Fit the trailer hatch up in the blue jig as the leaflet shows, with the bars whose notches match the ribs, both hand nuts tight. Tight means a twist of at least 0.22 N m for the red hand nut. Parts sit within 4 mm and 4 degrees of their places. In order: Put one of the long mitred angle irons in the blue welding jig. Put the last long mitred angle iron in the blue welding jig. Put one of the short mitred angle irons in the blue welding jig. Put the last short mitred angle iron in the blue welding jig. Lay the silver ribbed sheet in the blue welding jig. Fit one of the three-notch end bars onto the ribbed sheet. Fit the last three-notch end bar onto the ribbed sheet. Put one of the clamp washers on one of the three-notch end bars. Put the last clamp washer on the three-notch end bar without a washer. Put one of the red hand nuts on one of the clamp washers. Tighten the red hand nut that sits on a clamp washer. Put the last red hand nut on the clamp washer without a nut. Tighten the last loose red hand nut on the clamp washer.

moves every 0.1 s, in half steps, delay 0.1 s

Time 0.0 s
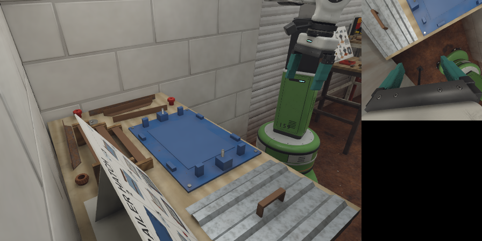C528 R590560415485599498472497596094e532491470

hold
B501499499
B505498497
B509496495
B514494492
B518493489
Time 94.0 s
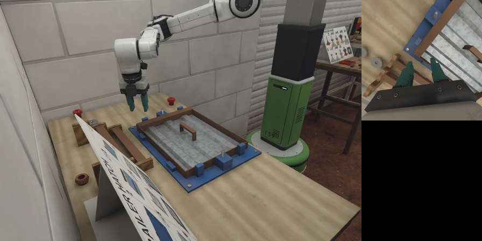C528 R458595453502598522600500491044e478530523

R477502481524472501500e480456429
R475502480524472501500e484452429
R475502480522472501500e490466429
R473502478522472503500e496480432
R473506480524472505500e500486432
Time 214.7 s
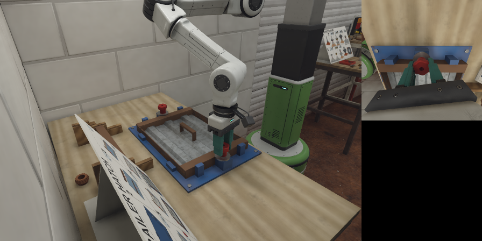C528 R532609401500600500418500442035e485506459

R498498498500608500500
R498498498500610500500
R498498498500610500500
R496498496500610500500e495526512
R496498496500610500500
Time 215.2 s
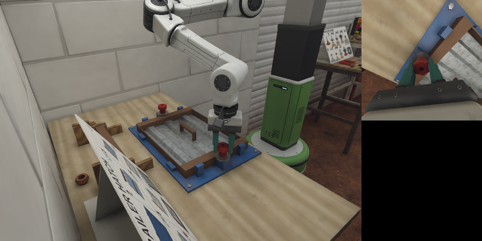C528 R532609401500600500407500537035e484514462

R496498498500610500500
R494498498500610500500
R494498498500610500500e499536514
R494498498500610502500
R494498498500610502500
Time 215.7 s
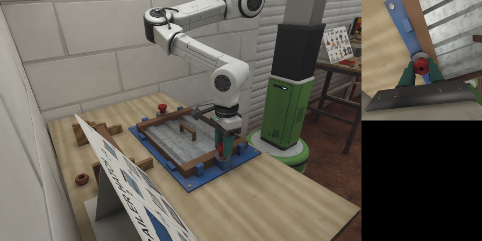C528 R533609401500600500482500598035e483524466

R494498500500610500500e501534514
R494498500500610500500
R494498500500610500500
R494498500500610500500e505540516
R494498502500610500500
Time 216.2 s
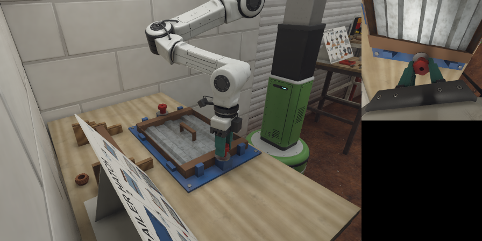C528 R533609401500600500573500568035e484534470

R494498502500610500500
R496498502500610500500e511542517
R496498502500610500500
R496498502500610500500
R496498502500610500500e517546515
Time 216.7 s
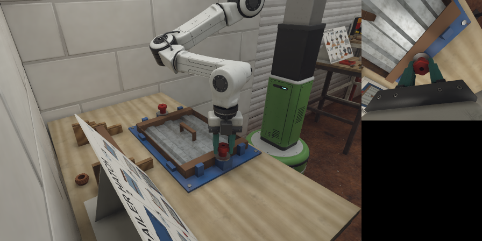C528 R532609400500600500597500475035e488546474

R498498502500610500500
R498498502500610500500e521546513
R498498502500610500500
R498498502500586500500
R498498502500542500500
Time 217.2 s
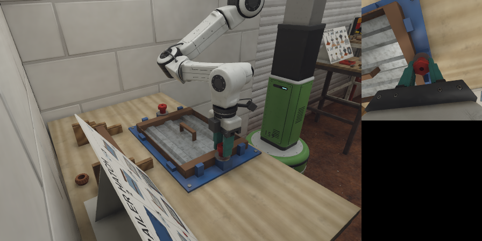C528 R532609401500600500535500406035e494559477

hold
hold
R500498500500500500514
hold
hold
hold
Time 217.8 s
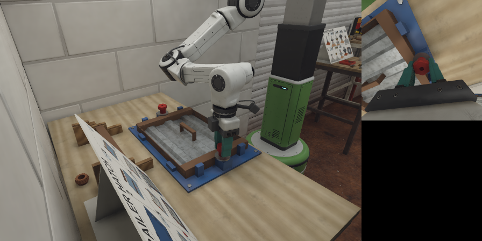C528 R532609401500600500530500405046e495559478

hold
hold
R500500502500492500500
R500500502500454500500e484474495
R500500500500414500500
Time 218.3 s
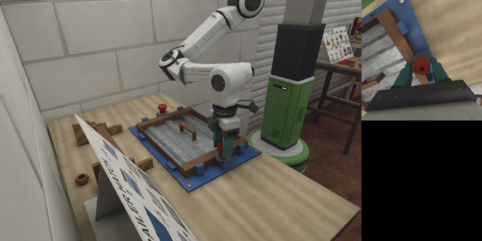C528 R532609401500600500544500410049e493557477

R500498500500396500500e473448486
R500498500500394500500
R500498500500392500500
R502500500502392500500e481450485
R500498500500392500500
